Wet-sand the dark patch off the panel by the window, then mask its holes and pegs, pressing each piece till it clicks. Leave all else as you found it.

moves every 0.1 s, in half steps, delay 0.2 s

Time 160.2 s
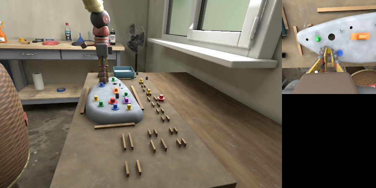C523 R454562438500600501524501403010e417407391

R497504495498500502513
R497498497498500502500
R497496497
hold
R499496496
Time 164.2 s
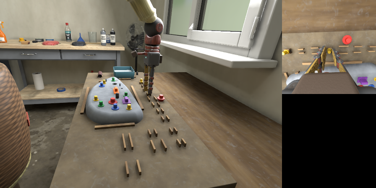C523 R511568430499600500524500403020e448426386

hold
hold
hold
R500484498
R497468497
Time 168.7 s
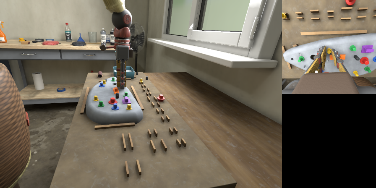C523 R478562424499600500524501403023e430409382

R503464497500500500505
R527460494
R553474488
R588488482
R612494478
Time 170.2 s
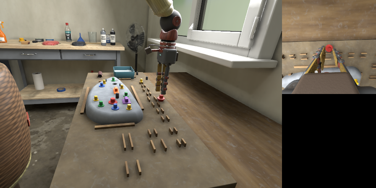C523 R526562415498600501524501403028e454426377

hold
hold
hold
hold
hold
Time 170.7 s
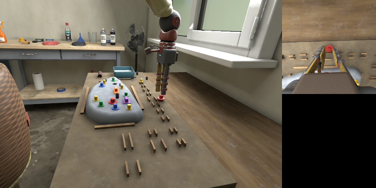C523 R525562415499600501524501403028e454426377

hold
R498498500
R496498501
hold
hold
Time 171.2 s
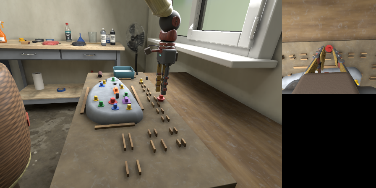C523 R525562416499600501524501403028e454426377

hold
R498506498
R498518498
R498524498
R500522500500500498472
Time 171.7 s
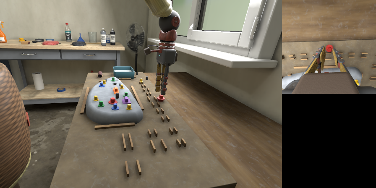C523 R525563416499600501524501403028e454427377

R500512500
R498508498
hold
hold
hold
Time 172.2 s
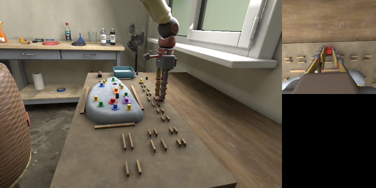C523 R525568416499600500524500403018e455429378

R498482498
R496464499
R490444502
R477436507
R451436519
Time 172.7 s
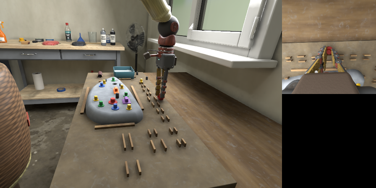C523 R525564416499600500524500403015e453425377

R423444530
R400460539
R391472544
R385486545
R385492545
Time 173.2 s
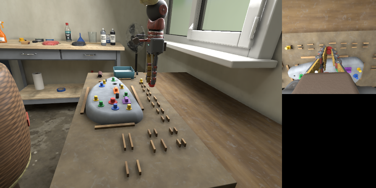C523 R508551422500600500524500403015e439412379

R383500543
R385504543
R392512541
R406518536
R434526525
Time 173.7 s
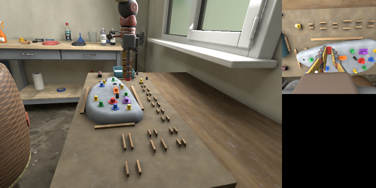C523 R479551434500600500524500403015e424405385

R460528513
R484518504
R496504499
hold
hold
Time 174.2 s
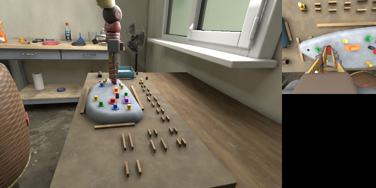C523 R467557439500600500524500403015e421407389

hold
R500498498
hold
R502498498
R501498496
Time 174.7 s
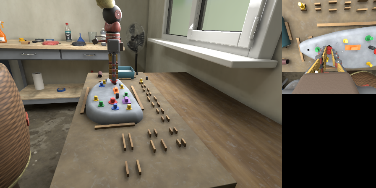C523 R467557439499600500524500403015e421407389

hold
hold
hold
hold
hold
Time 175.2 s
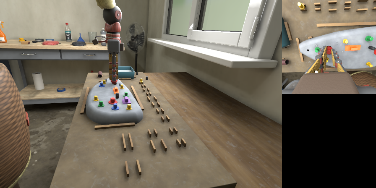C523 R467557438499600500524500403015e422407389

hold
hold
hold
R500494498
hold
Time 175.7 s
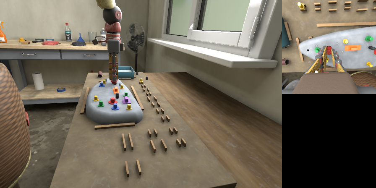C523 R467557439499600500524500403015e422407389

hold
hold
hold
hold
hold
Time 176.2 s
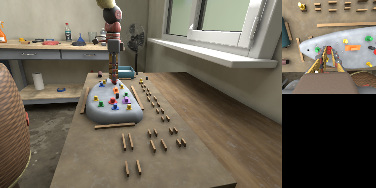C523 R467557439499600500524500403015e421407389

R502500498
R503502497
R503506497
R503506497
R502510498
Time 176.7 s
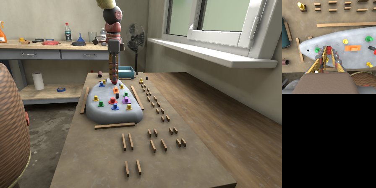C523 R467558439499600500524500403015e422407389

R500514498
R497518495
R497520495
R494522493
R491530490
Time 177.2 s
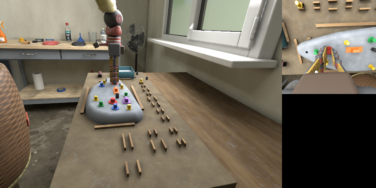C523 R467561439500600500524500403015e423410390

R491538488
R489544488
R489546488
hold
hold
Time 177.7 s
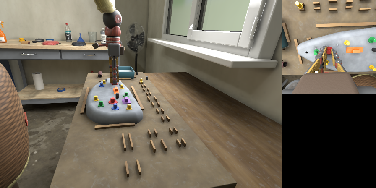C523 R467561439501600501524501403016e424410391

R494522491
R497506495499500504512
R497498497
R497496497
hold
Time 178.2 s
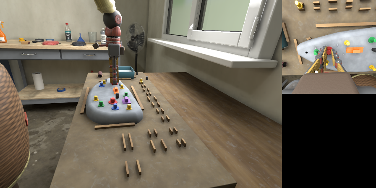C523 R467561439499600500524500403015e424410390

R497494497
hold
hold
hold
hold
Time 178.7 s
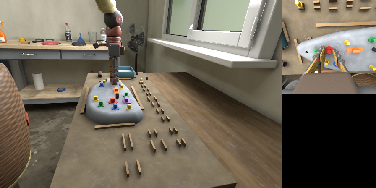C523 R467561439499600500524500403027e423409390

hold
hold
R502482498
R504468501500500500495
R520464516
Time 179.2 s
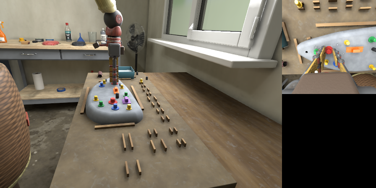C523 R467561439499600500524500403027e423409390

R536474533
R563486559
R581494576
R592500586
R592500588
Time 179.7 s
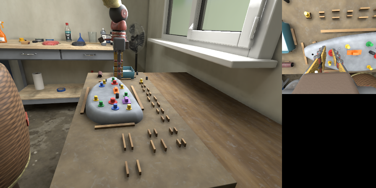C523 R476555448499600500524500403022e428413394

R587504583
R579512574
R555522553
R534528531
R513518511
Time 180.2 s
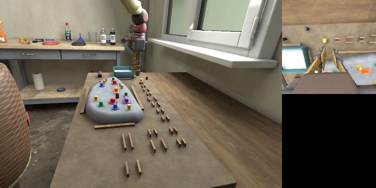C523 R498558469498600499524500403022e439432405

hold
hold
hold
hold
hold
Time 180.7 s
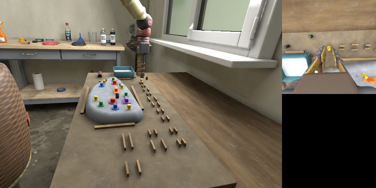C523 R501561472499600500524500403022e440435406

hold
R501506496
R501518494
R501526494
R500522498500500500477
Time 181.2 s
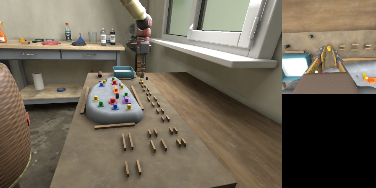C523 R501562472499600500524500403022e441436407

R500514498
R498508498
hold
hold
hold
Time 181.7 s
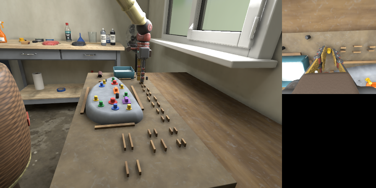C523 R501568472499600500524500403022e442439408

hold
hold
hold
hold
R499482496
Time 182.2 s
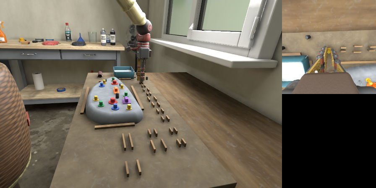C523 R501568472499600500524500403011e442439408

R497470497
R488454492
R469452489
R441454483
R410464475
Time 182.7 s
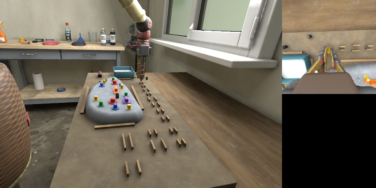C523 R500562471499600500524500403010e439433406

R390478468
R381488466
R386496467
R397498470
R419502478
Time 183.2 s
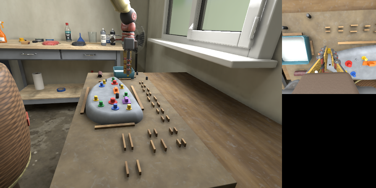C523 R475556464500600500524500403010e424416401

R443506482
R471504490
hold
hold
hold
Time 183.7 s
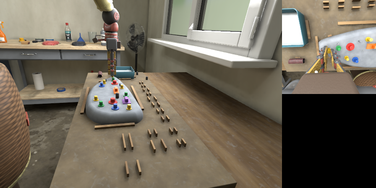C523 R460557460499600500524500403010e418412400

hold
hold
hold
hold
R502498498
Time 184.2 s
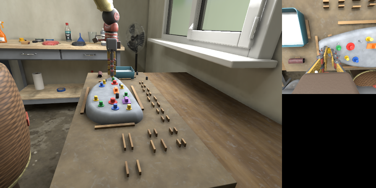C523 R460557460499600500524500403010e418412400

R503502497
R503506497
R502508498
R500510498
R500512498
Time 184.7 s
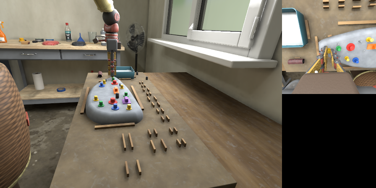C523 R461559460499600500524500403010e419414401

R497520497
R497524495
R496528491
R493532489
R493536487
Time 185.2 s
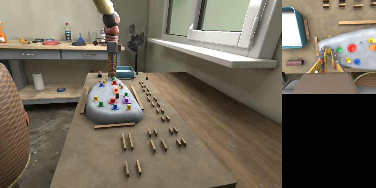C523 R461562461499600500524500403010e420415402

R491542486
hold
R491542486
hold
hold
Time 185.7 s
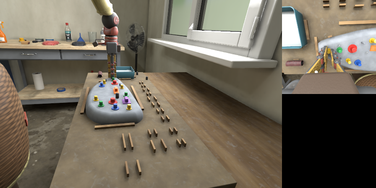C523 R461562461500600501524501403010e420416402

R494522491
R497504495498500502513
R499498496
R499496496
R499494496
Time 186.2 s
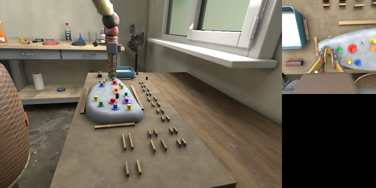C523 R461562461499600500524500403009e420415402

hold
hold
hold
hold
hold
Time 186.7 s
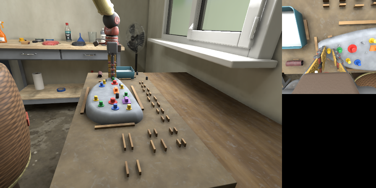C523 R461561461499600500524500403023e420415401

hold
hold
R499484496
R499470496
R500460498
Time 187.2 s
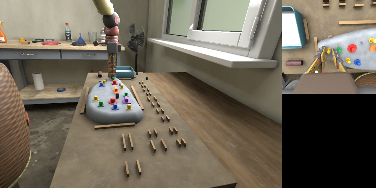C523 R461561460499600500524500403023e420414401

R500462498
R500476498
hold
hold
R500496498
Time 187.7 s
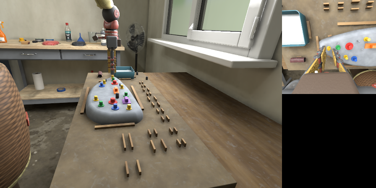C523 R461554460499600500524500403023e418411399

hold
hold
B500501500
B503509500
B509522500
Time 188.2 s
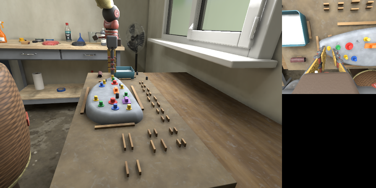C523 R461554460499600500524500403023e418411399

B515537500
B519548500
B521552500
B519547500
B514536500
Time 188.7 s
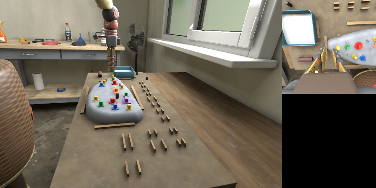C523 R456554477499600500524500403023e413411418

B508520500
hold
R502494489
hold
hold
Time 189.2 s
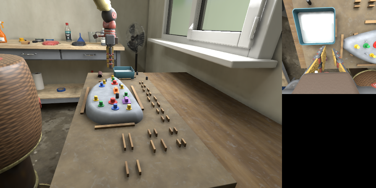C523 R453554489499600500524500403023e410410427

hold
hold
hold
hold
hold
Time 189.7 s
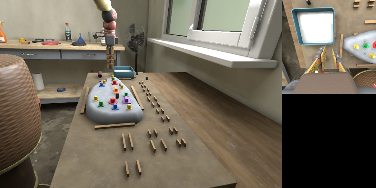C523 R453554490499600500524500403023e410411428

hold
hold
hold
hold
R528496498
